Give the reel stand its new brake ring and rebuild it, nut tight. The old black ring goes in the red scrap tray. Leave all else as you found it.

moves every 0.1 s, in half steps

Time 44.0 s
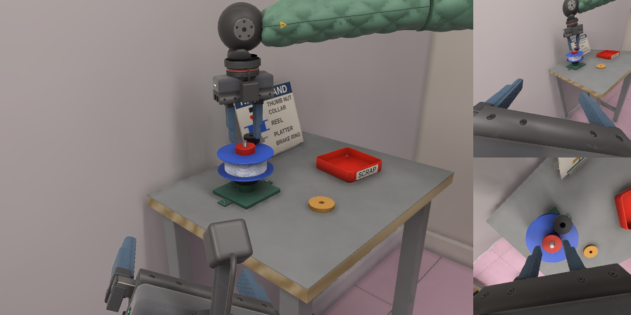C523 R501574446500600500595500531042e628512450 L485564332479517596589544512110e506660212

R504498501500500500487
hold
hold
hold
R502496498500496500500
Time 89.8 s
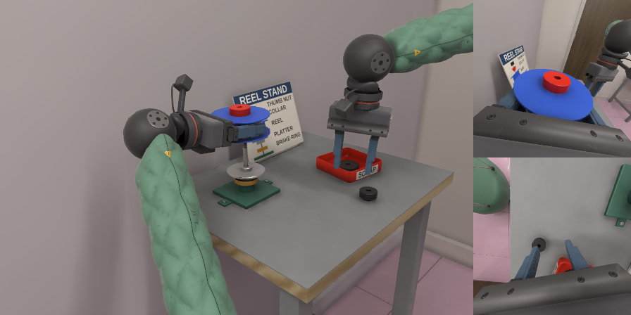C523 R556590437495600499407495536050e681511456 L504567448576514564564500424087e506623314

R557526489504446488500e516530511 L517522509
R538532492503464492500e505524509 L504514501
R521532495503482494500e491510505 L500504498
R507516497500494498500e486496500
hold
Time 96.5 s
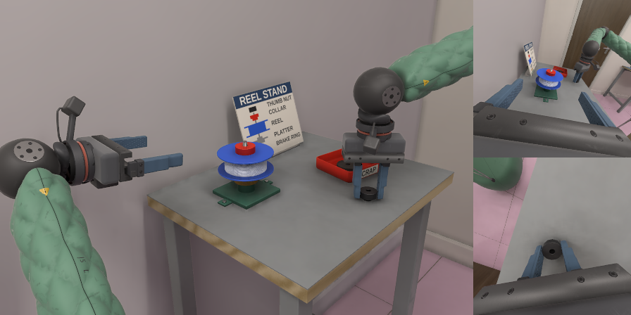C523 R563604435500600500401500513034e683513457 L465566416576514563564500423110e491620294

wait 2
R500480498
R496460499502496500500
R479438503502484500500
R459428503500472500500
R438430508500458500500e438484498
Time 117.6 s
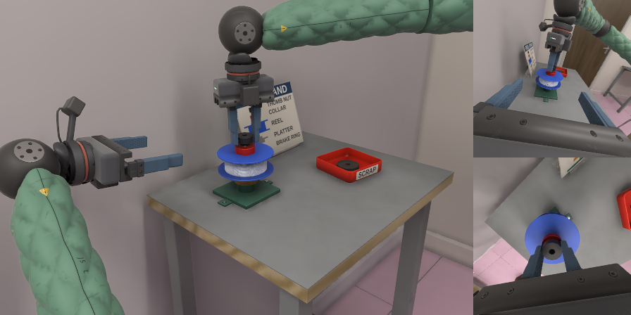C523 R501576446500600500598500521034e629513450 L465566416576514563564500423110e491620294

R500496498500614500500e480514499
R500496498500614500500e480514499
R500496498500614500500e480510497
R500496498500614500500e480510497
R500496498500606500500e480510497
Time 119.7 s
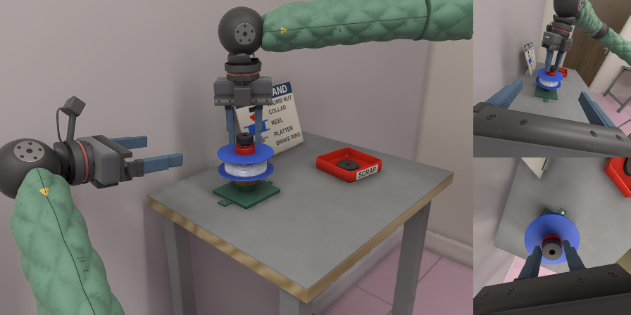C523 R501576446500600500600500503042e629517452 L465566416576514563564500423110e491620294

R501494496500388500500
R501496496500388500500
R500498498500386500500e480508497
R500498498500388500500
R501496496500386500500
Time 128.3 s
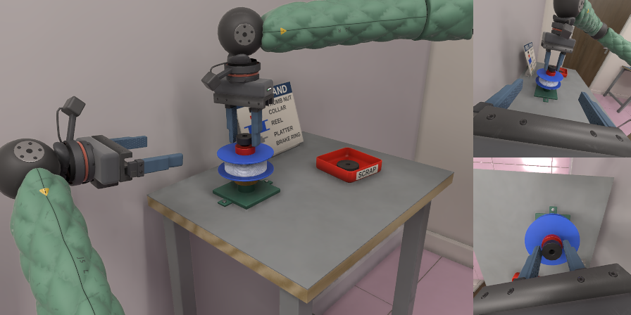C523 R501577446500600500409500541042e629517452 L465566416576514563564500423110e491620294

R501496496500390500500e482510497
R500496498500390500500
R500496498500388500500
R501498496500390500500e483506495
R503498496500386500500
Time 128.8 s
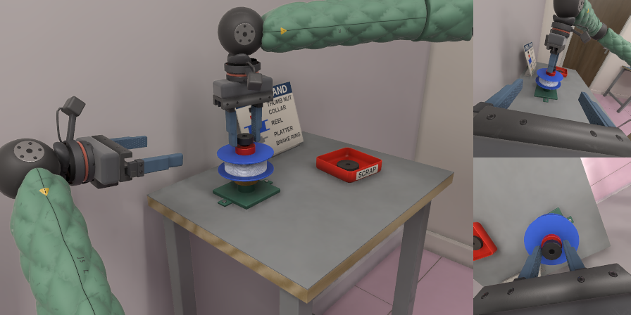C523 R501577446500600500416500446042e629517452 L465566416576514563564500423110e491620294

R501494496500412500500
R500496498500458500500
hold
hold
R501496496502500500486
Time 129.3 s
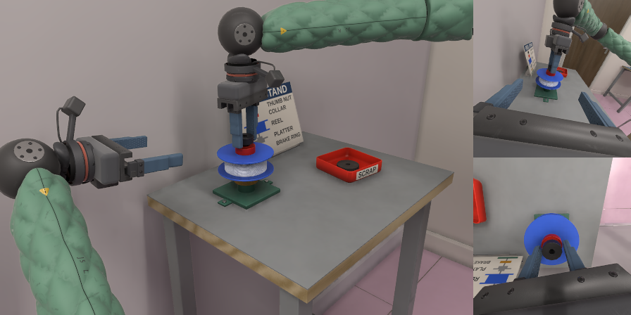C523 R501577446500600500443500418042e629517452 L465566416576514563564500423110e491620294

hold
R501496496500500500500
hold
R501496496500524500500e481492491
R501496496500564500492
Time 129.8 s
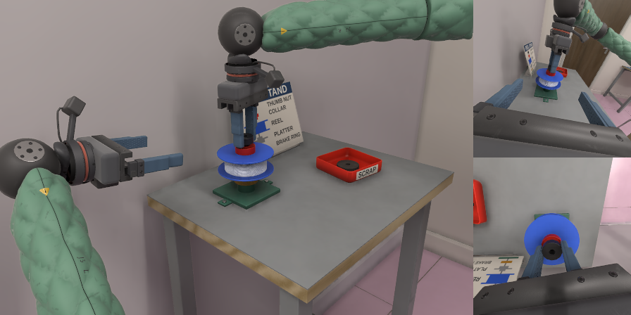C523 R501577446500600500439500421034e629516451 L465566416576514563564500423110e491620294

R501496496500596500500e482490489
R501496496500606500500e483508495
R501496496500608500500e482516499
R501496496500608502500e482512499
R501496496500606502500e482512499
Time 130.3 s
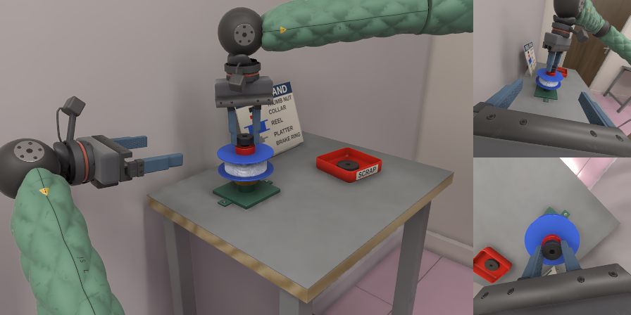C523 R501577446500600500400500500034e629513450 L465566416576514563564500423110e491620294

R501496496500606500500e482510497
R501496496500606502500e482514499
R501496496500608502500e482514499
R501496496500606500500e482514499
R501496496500610500500e482512499
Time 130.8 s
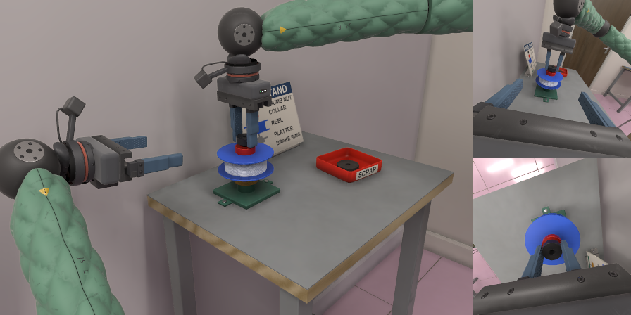C523 R501577446500600500443500582034e629513450 L465566416576514563564500423110e491620294

R501496496500608500500e482512499
R501496496502608500500e482514499
R501496496502606500500e482516499
R501496496500606500500e482512497
R501496496500608500500e480510497
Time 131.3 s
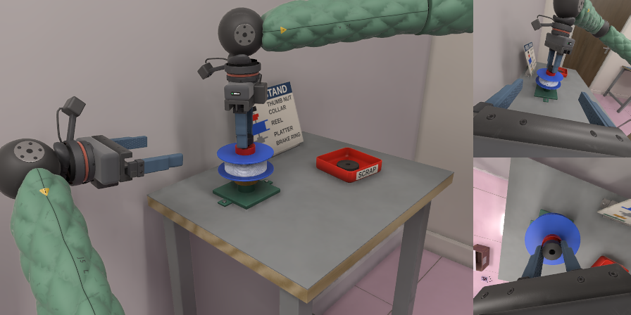C523 R501577446500600500535500594034e629513450 L465566416576514563564500423110e491620294

R501496496502608500500e480510497
R501496496500606500500e480512499
R501496496500608500500e480514499
R501496496500594500500e480510497
R501496496500564500500e480512497
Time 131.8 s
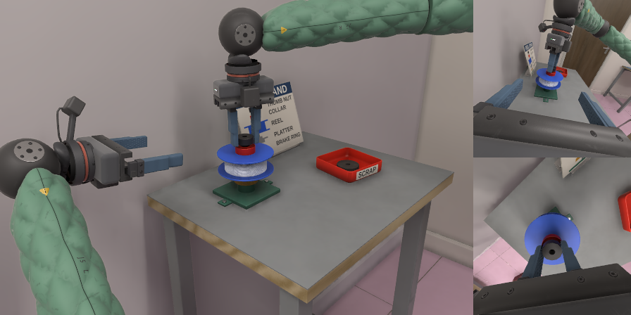C523 R501577446500600500596500527034e629513450 L465566416576514563564500423110e491620294

R501496496500546500500e480514499
R501496496500540500500
R501496496500530500500e478512498
R501496496500516500500
hold
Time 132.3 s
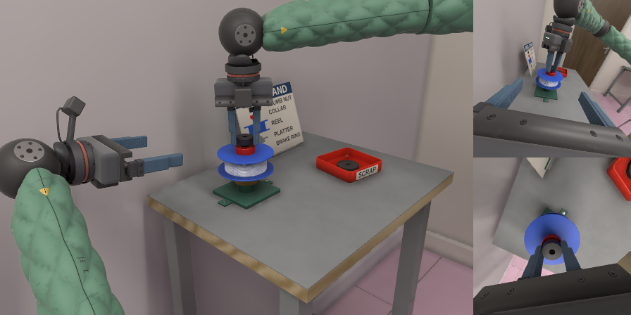C523 R501577446500600500600500496034e629513450 L465566416576514563564500423110e491620294

hold
R501496496500516500500e478516498
R501496496500532500500
R501496496500538500500e478512496
R501496496500538500500
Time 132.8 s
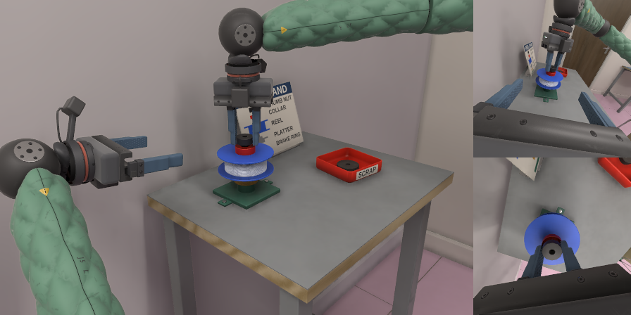C523 R501577446500600500597500477034e629513450 L465566416576514563564500423110e491620294

R501496496500538500500e480514499
R501496496500536500500
R501496496500526500500e480518501
hold
hold
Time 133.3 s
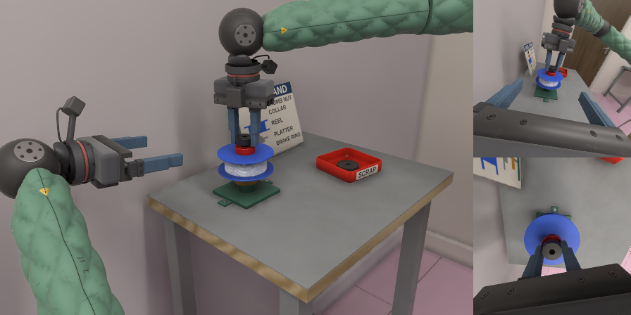C523 R501577446500600500589500454034e629513450 L465566416576514563564500423110e491620294

hold
R501496496500498500510
R501496496500498500508
hold
hold
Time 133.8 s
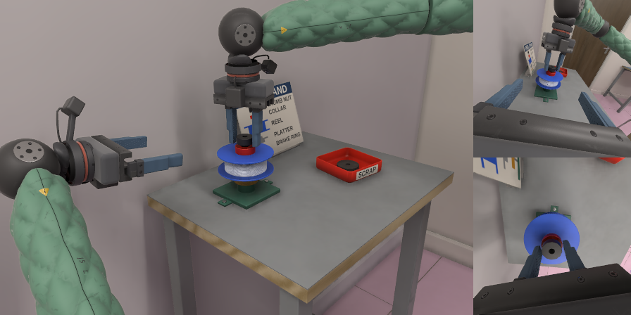C523 R501577446500600500589500454042e629513450 L465566416576514563564500423110e491620294

R500496498500476500500
R500496498500436500500e479524503
R500496498500404500500e481532505
R502498498500394500500
R502498498502390500500
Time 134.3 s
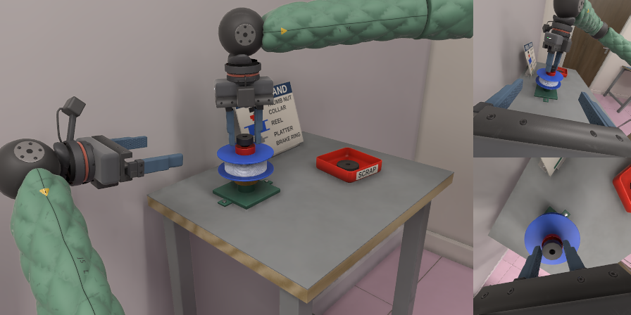C523 R501577446500600499598500521042e629516451 L465567416576514563564500423110e491620294

R501496496502390500500
R501496496500390500500
R501496496500390500500
R500496498500390500500
R500496498502390500500
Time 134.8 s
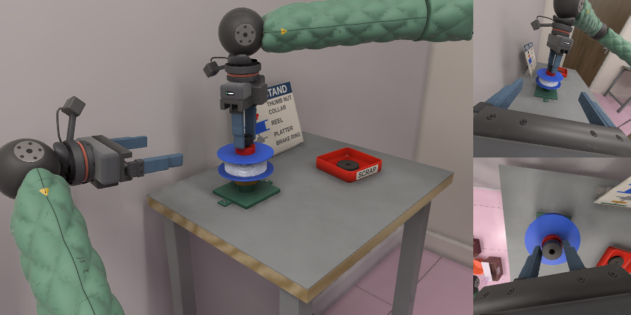C523 R501577446500600500536500593042e629517452 L465566416576514563564500423110e491620294

R501496496500392500500e480508497
R501496496500392500500
R501496496500392500500
R500498498500392500500
R500496498500390500500e481508495
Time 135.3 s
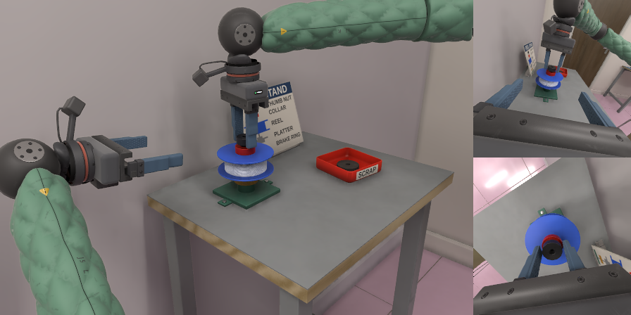C523 R501577446500600500443500582042e629518452 L465566416576514563564500423110e491620294

R500496498500390500500
R501496496500392500500
R501496496500392500500e482508497
R501496496500394500500
R501496496500392500500
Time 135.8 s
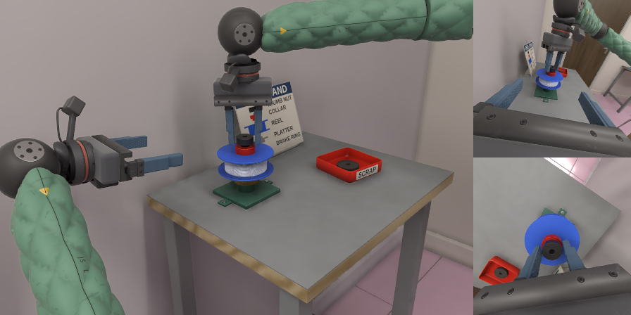C523 R501577446500600500400500498042e629517452 L465566416576514563564500423110e491620294

R500498498500390500500e482512497
R500496498500392500500
R501496496500390500500
R503496496500394500500e482508497
R502498498500416500500
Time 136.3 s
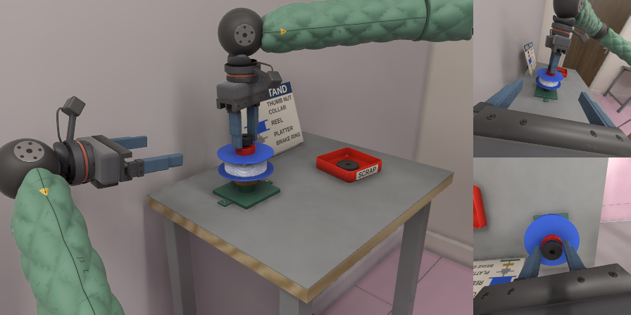C523 R501577446500600500445500417042e629517452 L465566416576514563564500423110e491620294

R500496498500458500500
hold
hold
R501496496502500500486
hold
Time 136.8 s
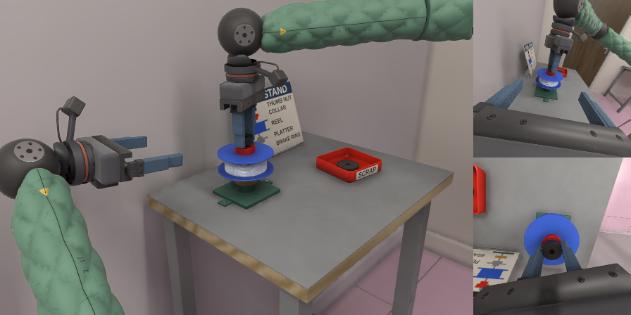C523 R501577446500600500454500411035e629517452 L465566416576514563564500423110e491620294

hold
hold
R501496496500512500492e483496491
R501496496500536500500
R501496496500552500500
R501496496500558500500e483500493
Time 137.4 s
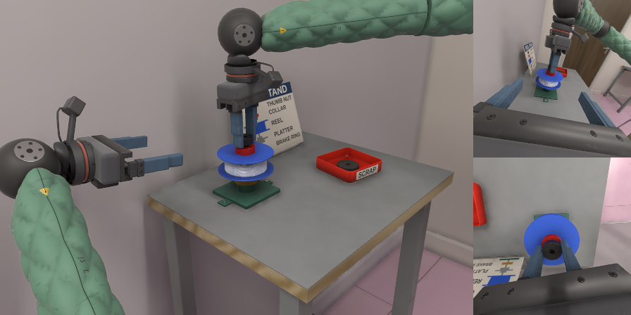C523 R501577446500600500436500423034e629514450 L465566416576514563564500423110e491620294

R501496496500558500500e482508497
R501496496500558500500e482514499
R501496496500560500500
R501496496500560500500e482512497
R501496496500496500500
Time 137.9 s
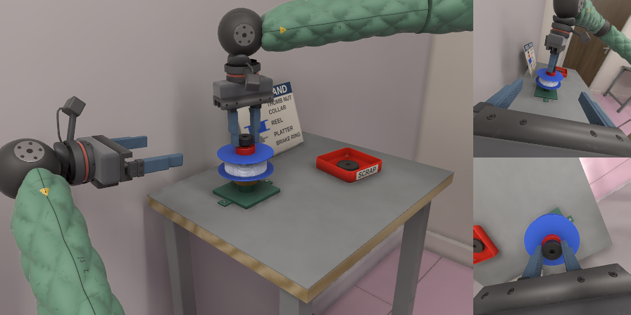C523 R501577446500600500407500463034e629513450 L465566416576514563564500423110e491620294

hold
hold
hold
hold
R501496496500526500500e480510497
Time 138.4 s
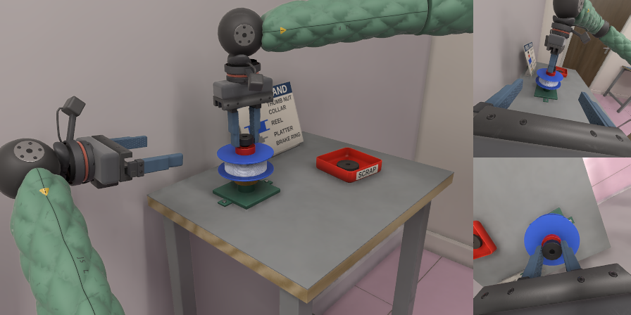C523 R501577446500600500411500454034e629514450 L465566416576514563564500423110e491620294

R501496496500550500500e480510497
R501496496500542500500
R501496496500522500500
hold
hold
R500496498500506500516
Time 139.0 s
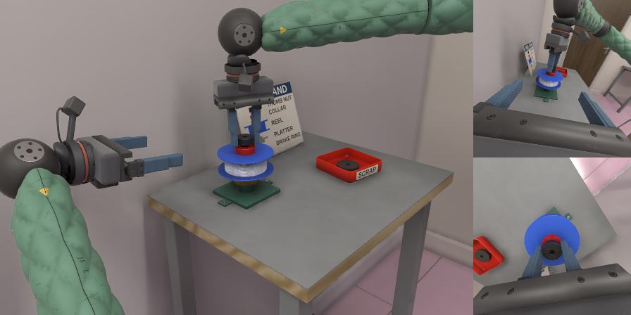C523 R501577446500600500404500473034e629513450 L465566416576514563564500423110e491620294

hold
hold
hold
R501494496
R501482496e482512499
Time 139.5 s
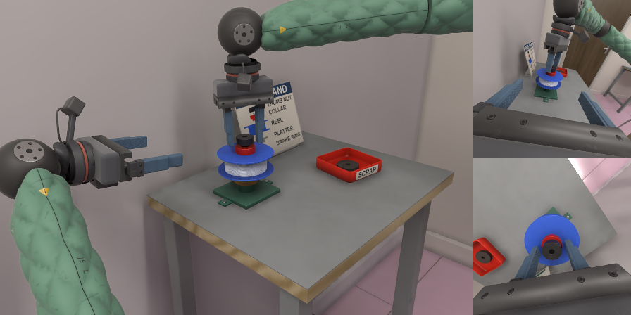C523 R501576446500600500403500475050e629513450 L465566416576514563564500423110e491620294

R503464496502502500500e484506497
R511442492503502505500e498494498
R521430483507500509500e518484499
R541428472511500518500e550478506
R555434460516500525500e573480512 L503496496
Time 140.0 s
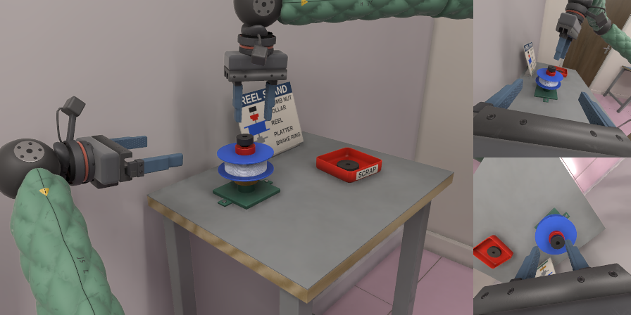C523 R507562443491599506403493476050e637508451 L465566416576514563564500423110e491620294

R561448459518500527500
R555460460516500523500
R539476472510500516500
R524482480506500511500
R512490488
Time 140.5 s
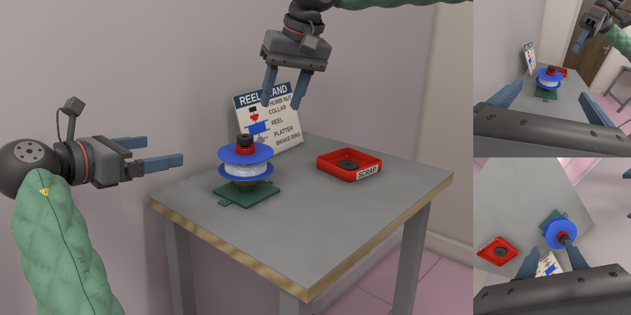C523 R518554435474595517406479474050e655504452 L465567416576514563564500423110e491620294

hold
hold
hold
hold
hold
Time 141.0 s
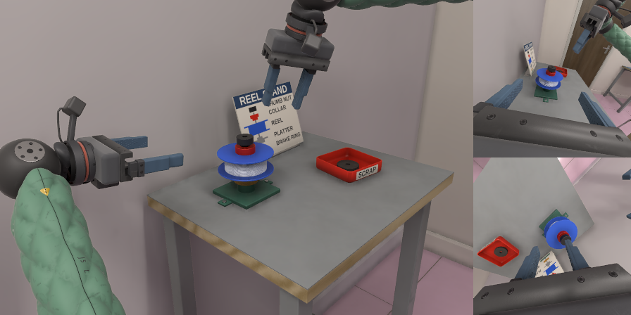C523 R518554435475595516406479474050e656503452 L465566416576514563564500423110e491620294

hold
hold
hold
hold
hold
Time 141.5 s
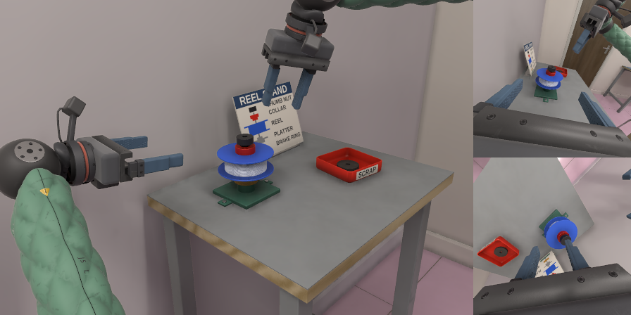C523 R518554435475595516406479474050e656503452 L465567416576514563564500423110e491620294

done
